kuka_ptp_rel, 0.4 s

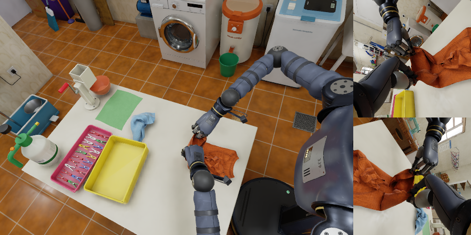R joints 66 51 -78 119 58 -39 -12, 514 -72 1030, 45 8 -89, 19 96 18, 0, tips 16 36 125, 22 51 126, 9 52 127, -12 47 121, -28 49 110. L joints 54 43 -64 118 54 -50 -15, 516 43 1030, 45 -8 -89, -19 96 -19, 0, tips 13 -41 125, 22 -51 126, 4 -53 125, -13 -47 122, -27 -49 110. Torso joints 778. Base. Camera 357 332 1879, 29 -45 -84, -92 -36 -12

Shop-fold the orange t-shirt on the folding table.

R: PTP_REL {A1 -8.79, A2 3.63, A3 1.84, A4 9.87, A5 -18.52, A6 -0.37, A7 9.05}
L: PTP_REL {A1 -7.74, A2 2.51, A3 -0.11, A4 9.52, A5 -15.21, A6 0.40, A7 6.39}
